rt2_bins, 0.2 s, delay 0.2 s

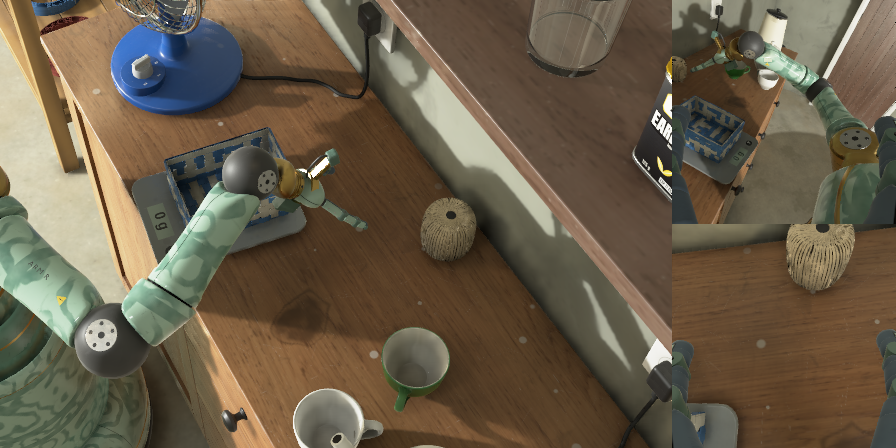R 499 -359 941, 74 -7 -67, -8 -100 2, 83, tips 0 -49 96, 0 49 97. L 235 53 1193, 18 -97 -15, -94 -21 26, 83, tips 0 50 96, 0 -49 97. Camera 70 -1028 2046, 30 48 -83, 87 -50 2

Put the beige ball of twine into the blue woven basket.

0 159 116 127 129 125 101 0 128 128 128 128 128 128 128 128 128 128 128 128 0 128 128 128 128 128 128
